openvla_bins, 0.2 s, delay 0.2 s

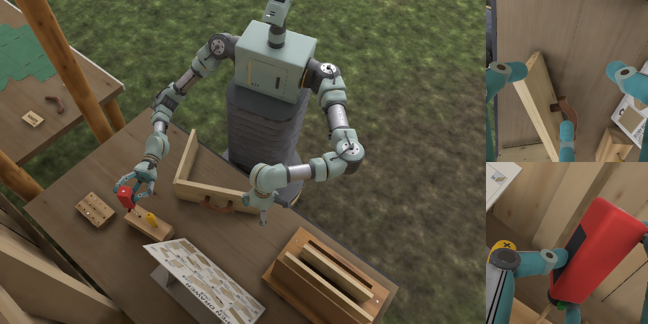R -397 136 1250, -25 83 -50, -97 -22 11, 81, tips 0 -6 138, 59 45 147, -51 41 150. L 62 172 1261, -2 52 85, 10 85 -52, 89, tips 0 53 147, 45 -26 146, -45 -26 147. Base. Camera 2141, 2 -52 -86

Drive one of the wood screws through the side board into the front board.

94 118 138 140 140 148 117 128 128 128 128 128 128 128 128 128 128 128 128 128 128 128 160 128 128 128 128 128 128 128 128 128 128 128 128
